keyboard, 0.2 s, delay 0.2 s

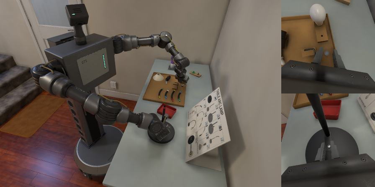R 139 822 681, 14 70 70, 98 0 -20, 17. L 392 817 1201, 34 84 43, 78 0 -62, 31. Base. Camera 863, 0 62 79, 100 0 0

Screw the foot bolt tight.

R> r1 x8
